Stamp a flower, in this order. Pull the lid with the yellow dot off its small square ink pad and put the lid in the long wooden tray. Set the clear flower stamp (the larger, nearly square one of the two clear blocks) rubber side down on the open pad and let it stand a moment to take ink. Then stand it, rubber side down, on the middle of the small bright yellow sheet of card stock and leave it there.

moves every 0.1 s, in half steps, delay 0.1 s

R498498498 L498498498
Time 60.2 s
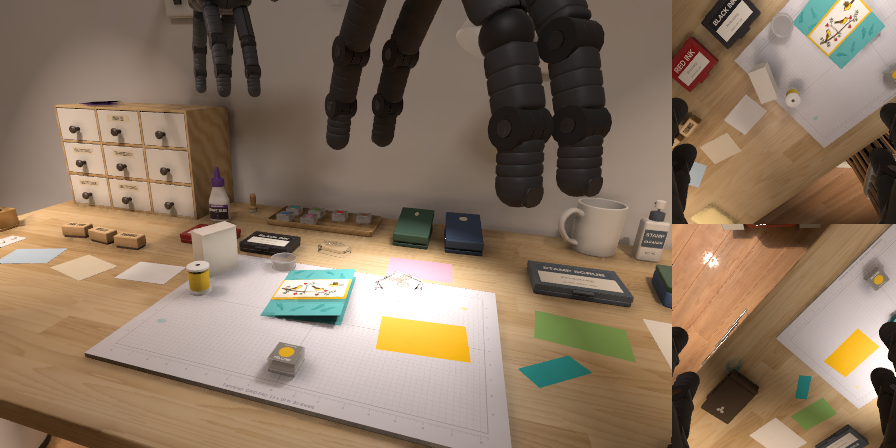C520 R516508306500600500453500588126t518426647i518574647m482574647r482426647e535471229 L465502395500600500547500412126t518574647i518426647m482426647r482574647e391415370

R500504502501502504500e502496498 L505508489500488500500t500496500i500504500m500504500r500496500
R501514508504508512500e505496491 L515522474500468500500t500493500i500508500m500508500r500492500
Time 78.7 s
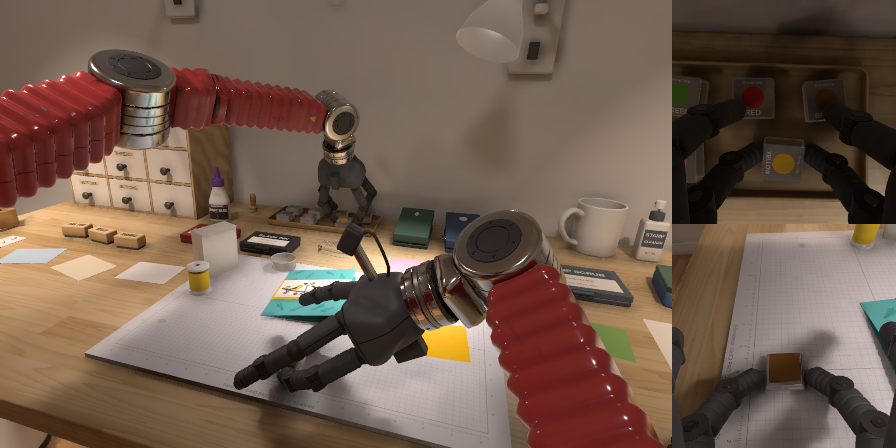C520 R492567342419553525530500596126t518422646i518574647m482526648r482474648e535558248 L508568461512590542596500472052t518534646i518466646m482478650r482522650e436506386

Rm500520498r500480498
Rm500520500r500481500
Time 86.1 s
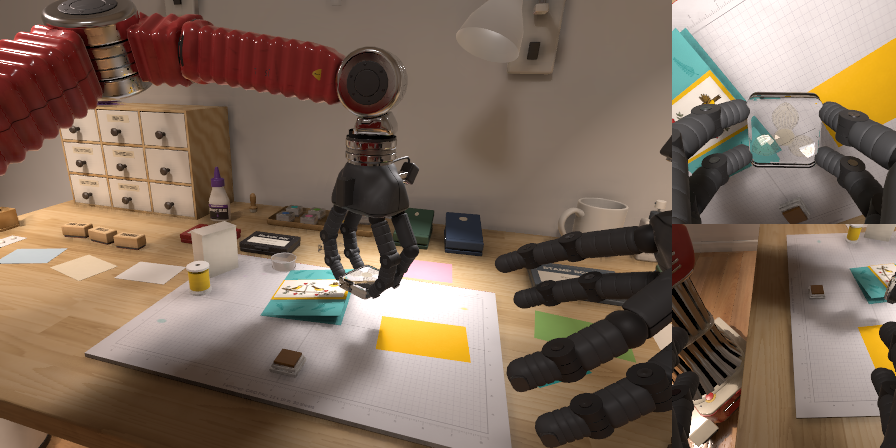C520 R538540311419553525530500596126t518426647i518574647m482574647r482426647e551540229 L510559365501600501569500427046t518531646i518469646m482469646r482531646e429491382

L427498413
L432500417
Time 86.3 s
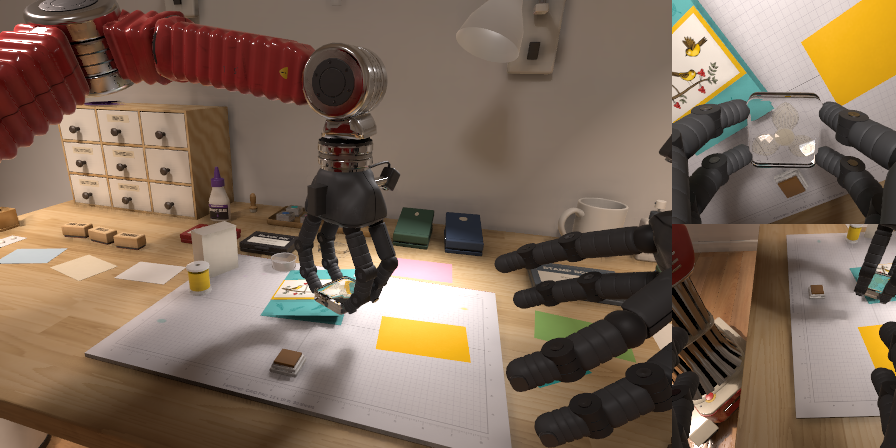C520 R538540311419553525530500596126t518426647i518574647m482574647r482426647e551540229 L504559358501600501569500427046t518531646i518469646m482469646r482531646e427490382

L437506424
L446514433e484502502
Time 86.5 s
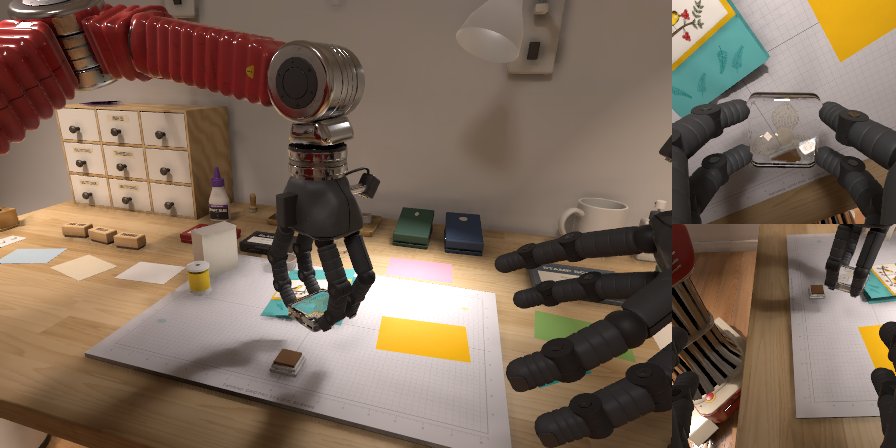C520 R538540311419553525530500596126t518426647i518574647m482574647r482426647e551540229 L497560350501600501569500427046t518531646i518469646m482469646r482531646e423489382

L466526458
L483534480
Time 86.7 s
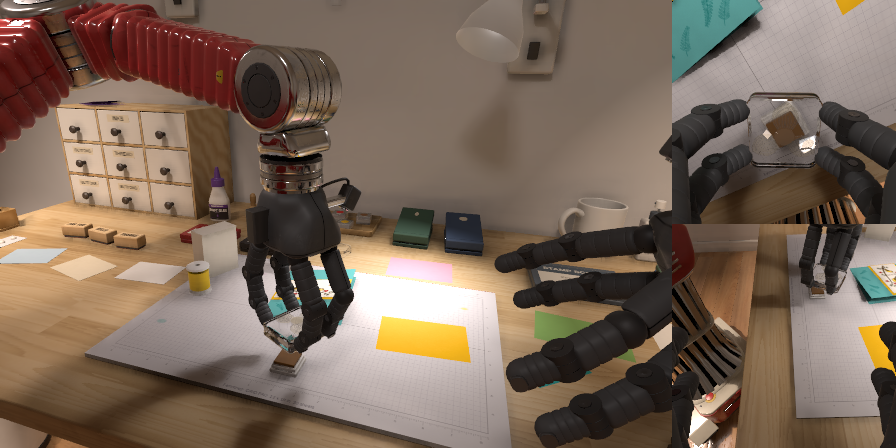C520 R538540311419553525530500596126t518426647i518574647m482574647r482426647e552541229 L492563343501600501569500427046t518531646i518469646m482469646r482531646e421489383

L495526493
L497512496
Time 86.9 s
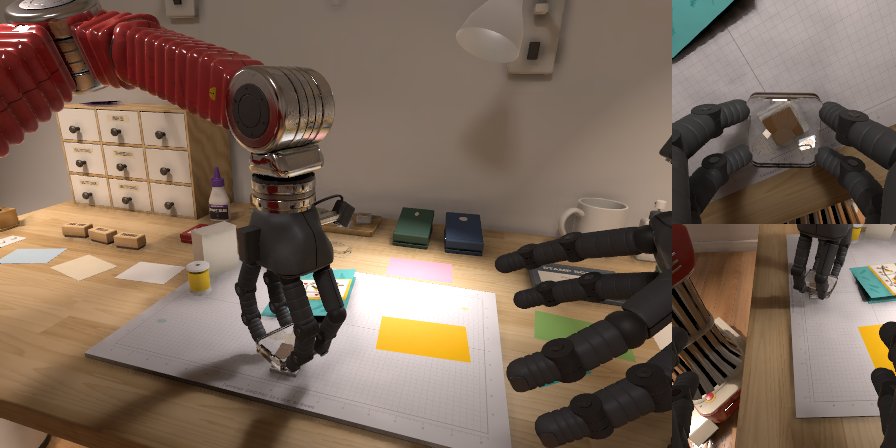C520 R538540311419553525530500596126t518426647i518574647m482574647r482426647e552541229 L491566342500600501569500428046t518531646i518469646m482469646r482531646e421490383

hold
hold
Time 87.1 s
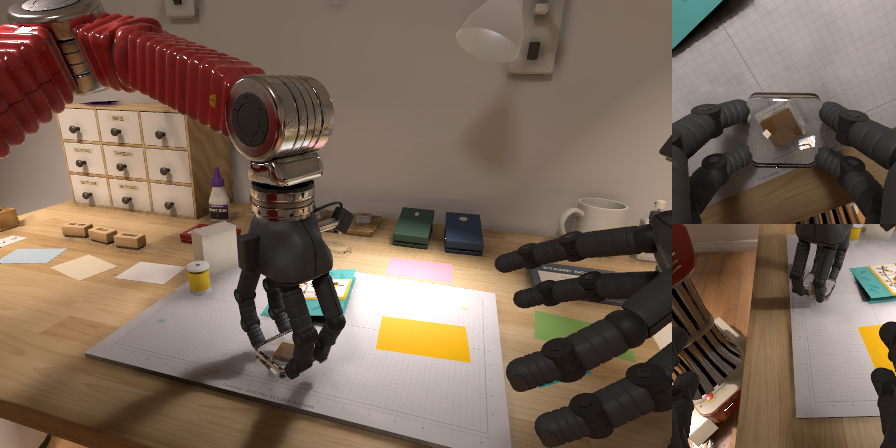C520 R538540311419553525530500596126t518426647i518574647m482574647r482426647e552541229 L491567342500600500569500427047t518531646i518469646m482469646r482532646e422490383

Lt500492498i500513497m500511498r500488498
Lt500497499i500504499m500504499r500496499
Lt500501500i500499500m500499500r500501500
hold
Lt500501500i500499500m500499500r500501500
Lt500501500i500499500m500499500
Lt500503500i500497500m500497500r500503500
Lt500505500i500495500m500495500r500505500
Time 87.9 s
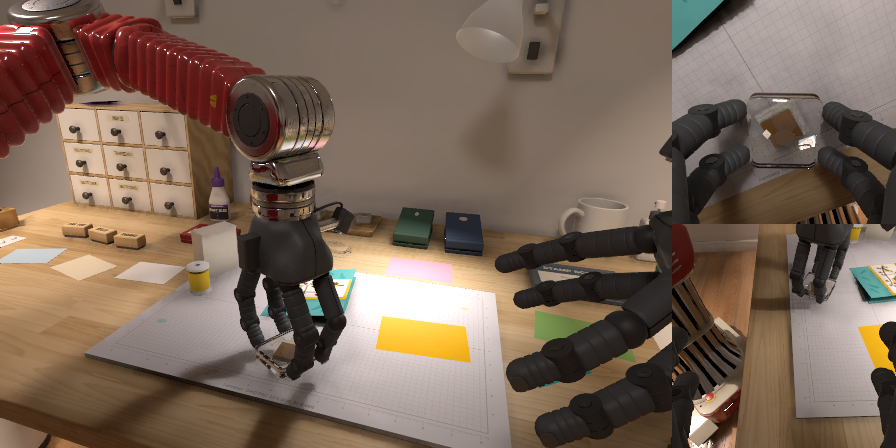C520 R538540311419553525530500596126t518426647i518574647m482574647r482426647e552541229 L491567342500600500569500427051t518534646i518466646m482467646r482534646e422490383

hold
L498498498
